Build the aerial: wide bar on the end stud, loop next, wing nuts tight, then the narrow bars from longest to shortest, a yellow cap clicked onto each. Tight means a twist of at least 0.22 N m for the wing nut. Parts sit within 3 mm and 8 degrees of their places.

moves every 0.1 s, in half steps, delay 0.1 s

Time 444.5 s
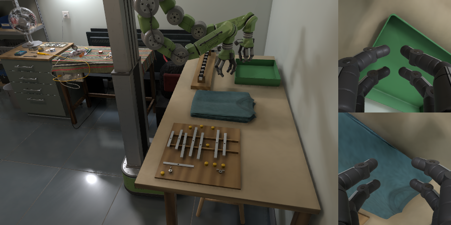C533 R576662603500600500591500541047t518469647i518532647m482531646r482469647e505623588 L617662649500600500470500595014t518515647i518485646m482486646r482514646e541613666

B499425441
B499426442
B499426442
B498427443
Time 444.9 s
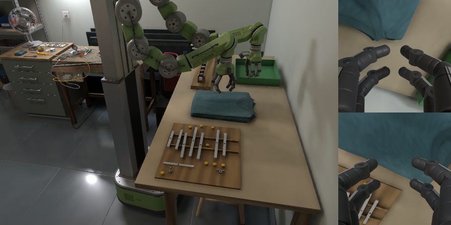C533 R563662553500600500597500525047t518469647i518532647m482531646r482469647e492623550 L612662592500600500486500599014t518515647i518485646m482486646r482514646e540613621

B499428444
B499430445
B499432447
B499435449
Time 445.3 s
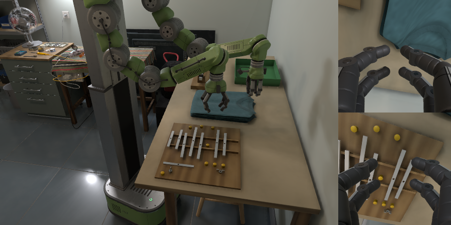C533 R547662513500600500599500511047t518469647i518532647m482531646r482469647e473623516 L600662545500600500500500600014t518515647i518485646m482486646r482514646e531613579

B499438452
B500442455
B500446458
R498498504 B500450461
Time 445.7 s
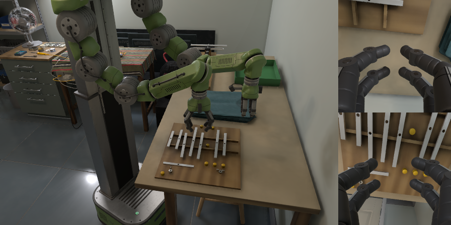C533 R522662472500600500600500496047t518469647i518532647m482531646r482469647e452623489 L579662495500600501516499599014t518515647i518485646m482486646r482514646e518613543

B500455465
B500460468
B500465472
B500470477
